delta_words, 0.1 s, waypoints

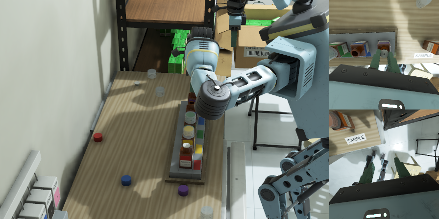R 281 921 1918, 0 100 0, 11 0 99, 56. L 102 962 1607, -9 100 3, 37 1 93, 21. Base. Camera 1102, 0 55 83, 100 1 0

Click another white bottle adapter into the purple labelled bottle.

R right 0 tipaway 0 L down 18 tipnear 1 close 9 B500500500
